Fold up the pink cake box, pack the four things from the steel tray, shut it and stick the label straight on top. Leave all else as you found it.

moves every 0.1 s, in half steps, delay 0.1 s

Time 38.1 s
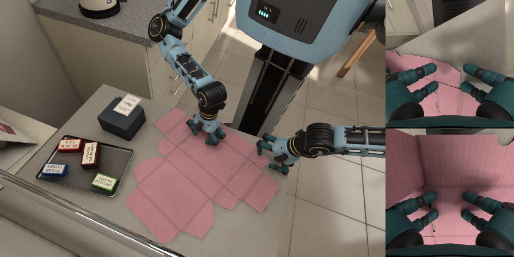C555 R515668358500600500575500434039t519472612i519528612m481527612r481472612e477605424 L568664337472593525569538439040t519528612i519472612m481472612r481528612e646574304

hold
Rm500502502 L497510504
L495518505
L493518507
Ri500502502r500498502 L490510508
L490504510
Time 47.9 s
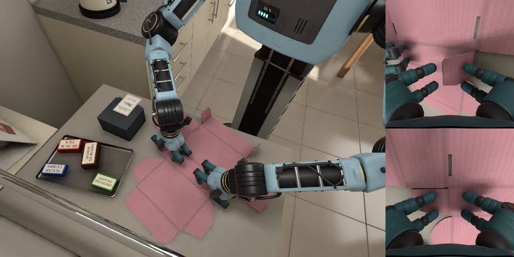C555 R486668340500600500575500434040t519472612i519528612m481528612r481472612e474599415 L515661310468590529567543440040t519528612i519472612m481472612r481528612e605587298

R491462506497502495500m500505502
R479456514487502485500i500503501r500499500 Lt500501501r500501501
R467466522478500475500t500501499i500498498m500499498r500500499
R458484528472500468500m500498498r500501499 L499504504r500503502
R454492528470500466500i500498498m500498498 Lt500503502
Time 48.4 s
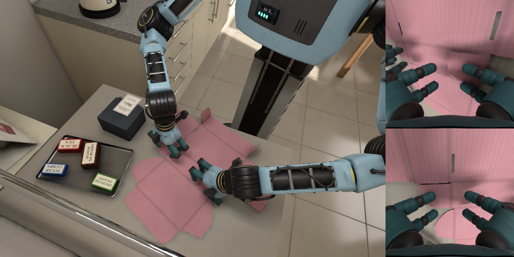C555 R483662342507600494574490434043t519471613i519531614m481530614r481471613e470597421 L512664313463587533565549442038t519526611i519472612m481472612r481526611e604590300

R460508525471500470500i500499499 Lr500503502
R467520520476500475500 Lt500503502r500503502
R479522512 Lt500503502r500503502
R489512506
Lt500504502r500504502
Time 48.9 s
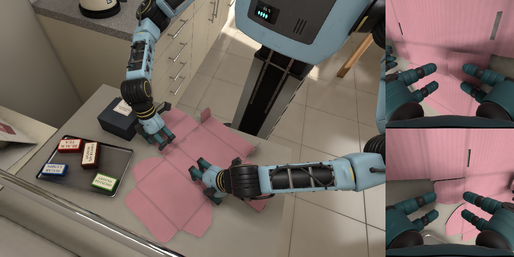C555 R475663346527593476569464438040t519472612i519528613m481528612r481472612e467596434 L512663313463587533565549442039t519527612i519472612m481472612r481527612e604590300

L502506502502500502500
hold
Lr500504503
R502502500 Lt500504503
R502510498
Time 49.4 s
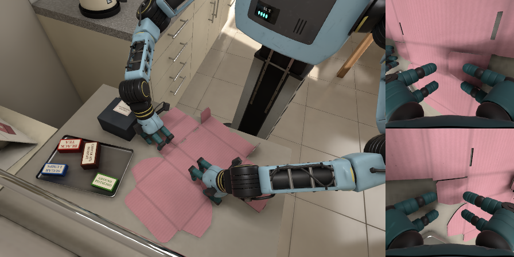C555 R475664346528593475569463438040t519472612i519528613m481528612r481472612e467597434 L512663313463587533565550442039t519528612i519472612m481472612r481528612e604590300

R502518498
R503518495
R505510493 Lr500504502
R510504490498500500500 Lt500504502
R513504488t500499501r500499501
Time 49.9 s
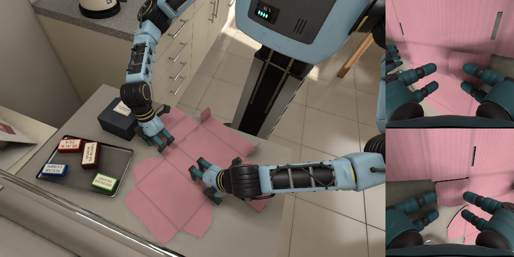C555 R475666345527593476569463438040t519473612i519528613m481528612r481473611e468597433 L512663313463587533565550442040t519528613i519472612m481472612r481528613e604590300

R512504490
R510502492 Lt500504502r500504502
R509494494t500499501r500499501 L502508500r500504502
R509482494r500499501
R512466490
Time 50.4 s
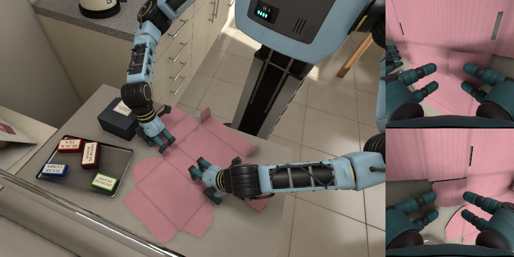C555 R476665344528593476570463438041t519471613i519528613m481528612r481472612e468598432 L511663313463587533565549442040t519528613i519472612m481472612r481528612e604590300

R517452487
R525448478
R532450472t500502498
R540460465t500503498
R540470465t500503498
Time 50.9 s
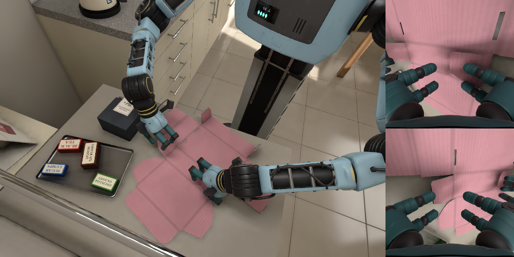C555 R479656342527593476570463438042t519471613i519528613m481528612r481471613e467596431 L512663313463587533565549442040t519529613i519472612m481472612r481529613e604590300

R517486487
R485502513
R463528533 Lt500503501
R458546539t500499501
R472564529
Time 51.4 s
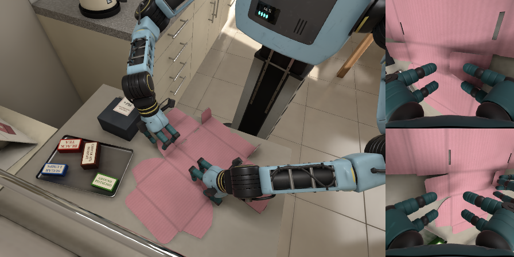C555 R479655342528593475569463438039t519473612i519528613m481528612r481471613e466595431 L512663313463587533565550442040t519528612i519472612m481472612r481528612e604590300

R484566517
R497550505
hold
hold
hold
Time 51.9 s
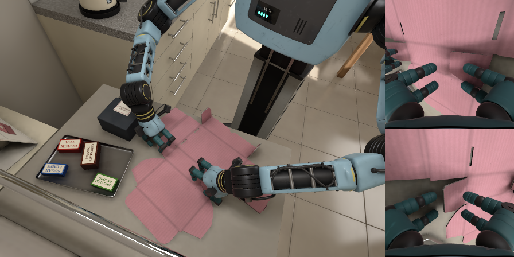C555 R476665345528593475569462438040t519472612i519528613m481528612r481471613e468598433 L512663313463587533565550442040t519528612i519472612m481472612r481528612e604590300

hold
R515498487
R530494471
R543486458
R547478456
R547474456498500498500
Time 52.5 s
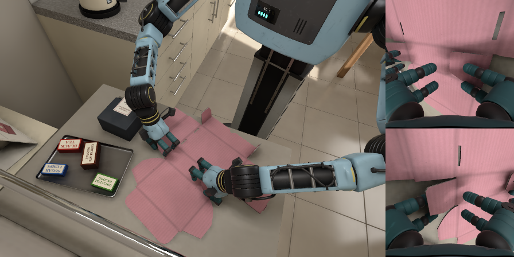C555 R481664340528593475569463438040t519472612i519528613m481528612r481471613e469599430 L512663313463587533565549442040t519528612i519472612m481472612r481528612e604590300

R549478459497500495500
R547488458493500493500
R545500460490500488500
R537516467487500485500r500501499
R529518475486500487500 L501502504500500500500
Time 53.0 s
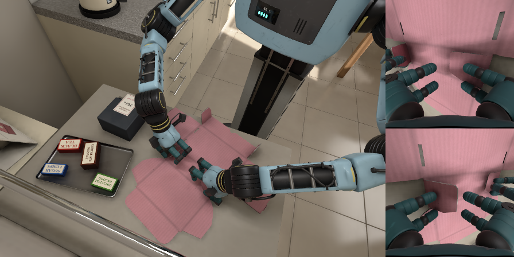C555 R491661331532590472567457440040t519472612i519528613m481528612r481471613e472600423 L512663313463587533565549442040t519528612i519472612m481472612r481528612e604590300

R516486489493500495500e498498498 L502470500498500498500
R502444502500500502500 L506436501495500493500
R491416525505502507500 L515414517488500487500t500501500
R484418552509500508500 L530422545482500480500t500499499r500501499
R476446589507500507500 L545454584475502473500r500498498
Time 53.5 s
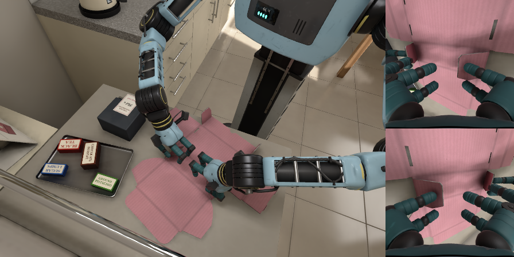C555 R492654330534589469566454441040t519472612i519528613m481528612r481472612e471599423 L513654314467590529567544440041t519529613i519472612m481472612r481531614e605586297

R466474620507500505500 L554488610472502468500t500499499
R462496641505500503500 L554524619472500468500
R460504649505500503500 L546550607475500473500
R462506651505498503500 L533576572483500482500
R463510646505498503500 L519588536492500490500
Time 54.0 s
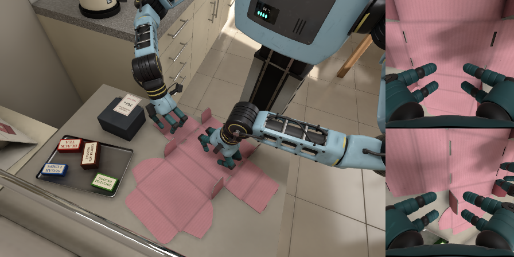C555 R485649356530591472568459439040t519472612i519528613m481528612r481472612e465592444 L523655335487599511573517434040t519528612i519472612m481472612r481528612e600586298

R469528624505498503500 L508580510
R477550595 L504562501e491516515
R486572558504500503500 L502536500
R494580529
R498562510
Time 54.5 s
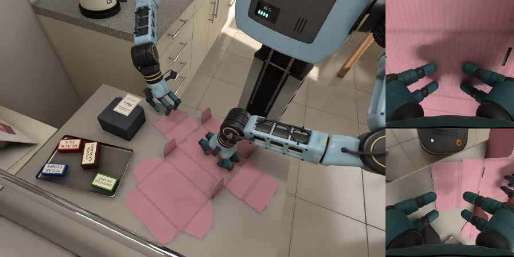C555 R479658377528593474569462438040t519472612i519528613m481528612r481472612e465581463 L525667337490599509574513434038t519526610i519472612m481472612r481526610e597591302

Lt500503503r500503503
hold
Lt500504504r500504504
hold
Lt500504504r500505504
Lt500505504r500505504
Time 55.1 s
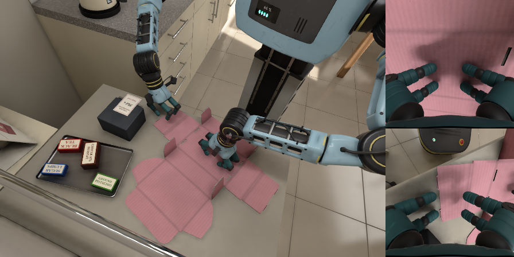C555 R479664378528593475569463438040t519472612i519528613m481528612r481472612e466584463 L524667337491599508574512434038t519526611i519472612m481472612r481526611e596591302

Lr500505504
R498498498 Lt500505504r500505504
Lt500505504r500505504
L502516500r500505504
Lt500505504r500506504
Lr500506505
hold
R503506496 Lt500505504
R507518495
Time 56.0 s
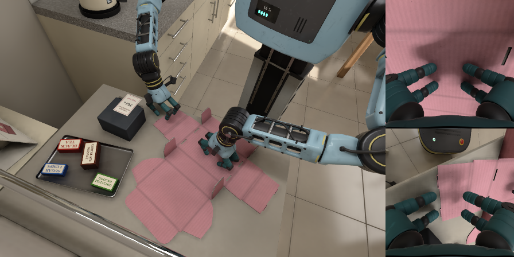C555 R479664378528593475569463438040t519472612i519528613m481528612r481472612e466584462 L524667337491599508574512434039t519528612i519472612m481472612r481527612e596591302

R510522492 Lt500506504
R512516490
R513506488
R515506487r500499501 Lr500506504
R515504487t500498502r500498502
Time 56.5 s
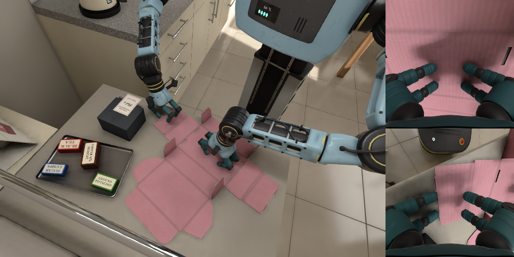C555 R480666377527593475569463438039t519473611i519528613m481528612r481473611e466587461 L524667337491599508574512434040t519528612i519472612m481472612r481528612e596591302

hold
R510498490499498496500 Lr500506504
R510488492495498493500
R508474489490500490500t500499501r500499501
R508458489485500485500
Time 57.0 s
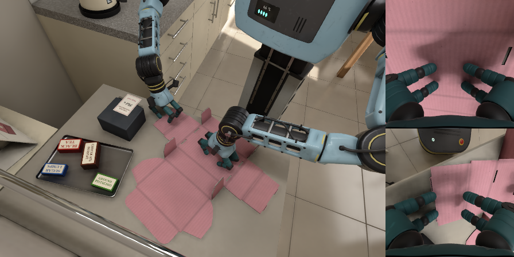C555 R481665376528593475569463438041t519471613i519528613m481528612r481471613e466587461 L524667337491599508574512434040t519528613i519472612m481472612r481528612e596591302

R511444488480500478500t500501500i500499500m500499500r500501500
R515434485475498473500t500504498i500494498m500494498r500506498
R522426480473500470500t500508497i500490496m500490496r500512495
R530418473473500470500t500510496i500488495m500488495r500515494
R538418463477500473500t500507497i500493497m500493497r500511495
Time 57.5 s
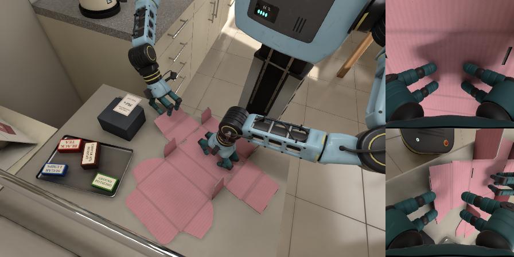C555 R483654375541583463562445444036t519472613i519524611m481524611r481472613e465581465 L524667337491599508574512434040t519528613i519472612m481472612r481528613e596591302

R548422454482500480500t500496501i500508503m500508503r500494501
R560430445488500487500
R572444435
R579460428500498500500e495544442
R582478424505498505500t500499500
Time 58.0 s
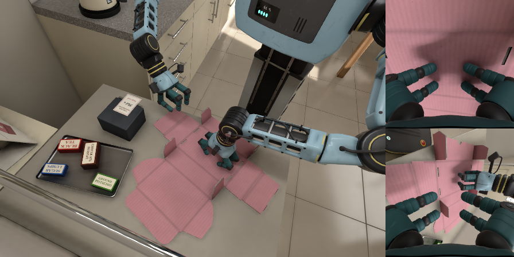C555 R494638365551573454554431451037t519473612i519526612m481526612r481474612e465581464 L524667337491599508574512434040t519528613i519472612m481472612r481528613e596591302

R555490448512500513500
R505492495518500522500
R463488533525500529500 Lt500505503
R443484550528500532500
R453484540525500527500
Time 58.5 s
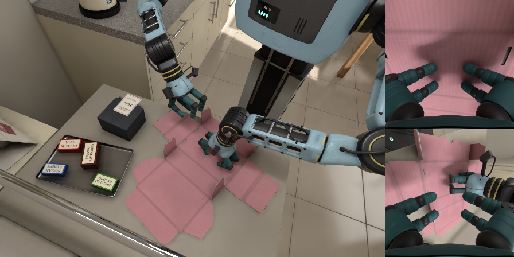C555 R501635358543582461561442446040t519472613i519528612m481528612r481472612e463586454 L524667337491599508574512434040t519528613i519472612m481472612r481528613e595591302

R473490523
hold
R498500502
hold
hold
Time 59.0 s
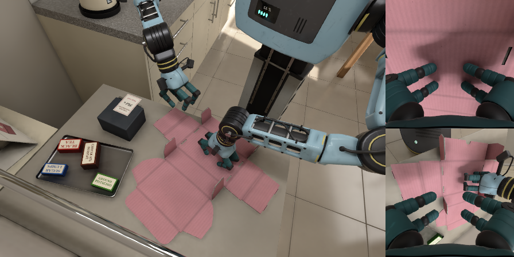C555 R495633364533590471567456440040t519472613i519528612m481528612r481472612e462583454 L524667337491599508574512434040t519528613i519472612m481472612r481528613e596591302

hold
hold
R502502498
hold
Lr500506503
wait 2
R475526524504500503500
R448552547505500505500
R428574565507500507500
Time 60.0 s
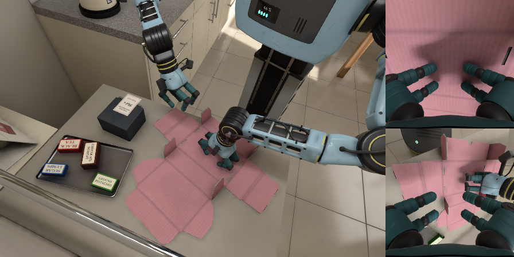C555 R493635365532590471567457440040t519472613i519528612m481528612r481472612e462583455 L524667337491599508574512434040t519528612i519472612m481472612r481528612e596591302

R428580567507500507500
R442586554
R462588537505502505500
R480590518
R493586507
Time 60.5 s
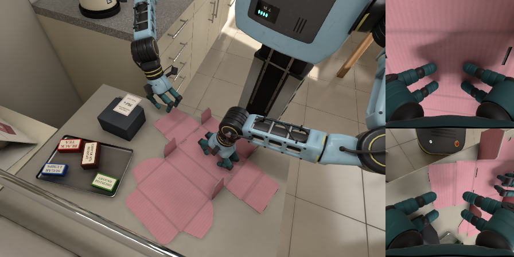C555 R480653377529592475569462438040t519472613i519528612m481528612r481472612e463579463 L524667337491599508574512434040t519528612i519472612m481472612r481528612e596591302

R502576500 Lr500506504
R507562495
R510540492
R510520490
R515510487
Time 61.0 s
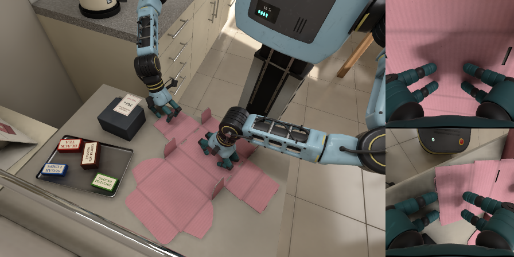C555 R480666377528593475569463438038t519474611i519528612m481528612r481473611e465585461 L524667337491599508574512434040t519528612i519472612m481472612r481528612e596591302

R517508485r500498502
R515506487t500497502r500497503
Rt500497503
R512496490497500495500t500497503r500497503
R512484490493500493500r500497503 Lt500504503
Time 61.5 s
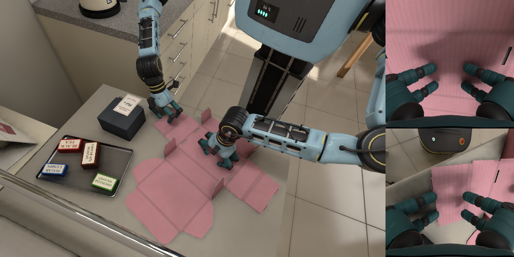C555 R481666376527593476569464438039t519473612i519528612m481528612r481473611e466586460 L524667337491599508574512434040t519528613i519472612m481472612r481528613e596591302

R512468490488500487500t500498502
R512454490483500482500
R515438487478500475500r500501499
R518428483473500470500t500502498r500502498
R525422476472500468500t500503498r500503498
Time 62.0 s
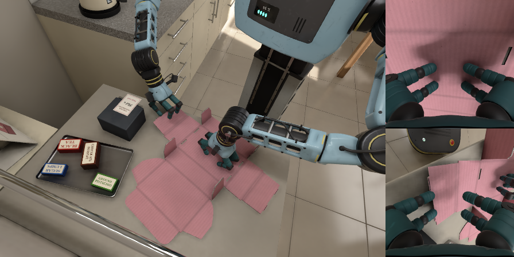C555 R482658375536587467565451442043t519469615i519528612m481528612r481469615e465583463 L524667337491599508574512434040t519528613i519472612m481472612r481528612e596591302

R532418470473500470500t500503497r500503498
R545418458478500475500
R557422448483500482500r500501499
R570434436t500501499
R577448428496500497500
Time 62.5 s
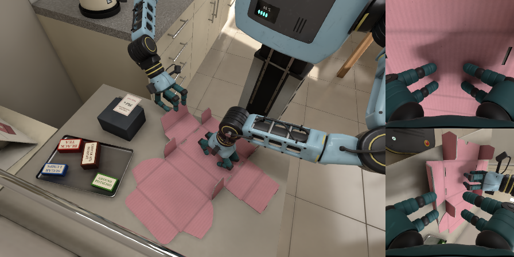C555 R491641367550573455555432451039t519472612i519528612m481528612r481472612e464579466 L524667337491599508574512434040t519528612i519472612m481472612r481528612e596591302

R583468423504500503500
R577484430507500507500e499552424
R532492470515500515500t500499501
R485492515522500525500
R451486543527500530500
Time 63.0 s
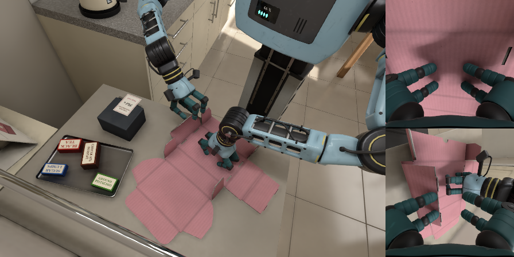C555 R504635356547578458558437448039t519473612i519528612m481528612r481473612e464587454 L524667337491599508574512434040t519528612i519472612m481472612r481528612e596591302

R448484549527500530500r500499501
R463486533520500522500 Lr500506503
hold
Lt500504502
hold
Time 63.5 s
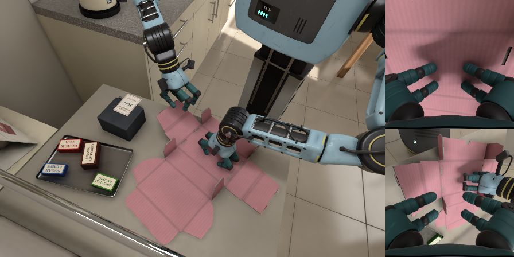C555 R495633363533590470567456440040t519472612i519528612m481528612r481472612e461582454 L524667337491599508574512434040t519528612i519472612m481472612r481528612e596591302

hold
R524514505508502524500t500503497i500498497m500498497r500503497 L502484500t500498498i500503497m500503497r500499498
R545528511515506546500 L502448500r500498498
R562536514518508565500i500497498m500497498 L500414498504500503500t500497498r500497498
R568536516514510572500t500503499i500497498m500497498r500503498 L502400490503500496500t500497498i500503499m500503499r500497498
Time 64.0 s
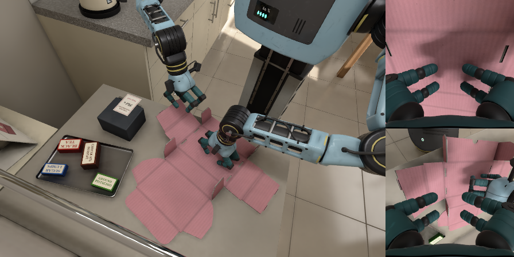C555 R499637365519595475572470437035t519475610i519526610m481526610r481474610e461585451 L524663337490599509574513434036t519526610i519474610m481474610r481526611e596590301

R571536520506512575500t500504498i500494497m500494497r500506497 L498418461505500483500t500497498i500505498m500505498r500495498
R572540528496510573500t500502500i500498500m500498500r500502500 L488442428511500467500t500491495i500514493m500514493r500486493
R568540538479508567500 L481468398515500454500t500497499i500504498m500505498r500496498
R564540545462502560500t500499501i500501501m500501501r500499501 L477486387519500447500t500501501i500497501m500497501r500502501
R559536552447498551500 L476494383517500444500
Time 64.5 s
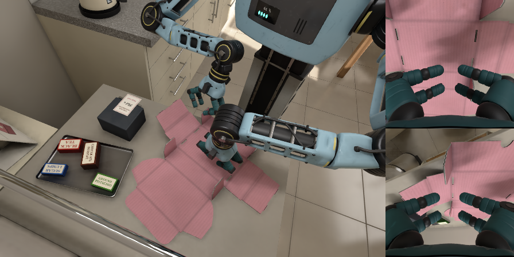C555 R512645370467591474572506431029t519477609i519523609m481523609r481477609e471600434 L523649324509598515576503435021t519520607i519483606m481484606r481517606e592583298

R553536553443494542500 L477500387517500446500
R544542547446492534500 L482512405513500454500
R535546538456492526500e535526531 L488522428509500465500m500499501
R524536523472494517500e528518526 L496520458504500480500
R514520513486496507500
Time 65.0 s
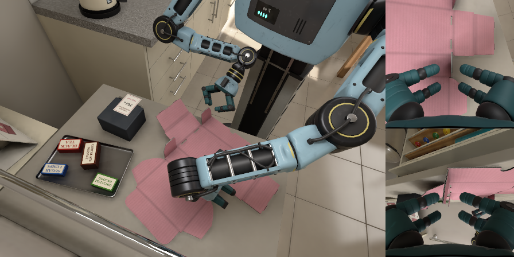C555 R521654379447563443574501432030t519477609i519523609m481523609r481477609e480608437 L519651304541587527574486434029t519523609i519477609m481477609r481522609e569579309

R505506505 L503504495
hold
hold
hold
hold
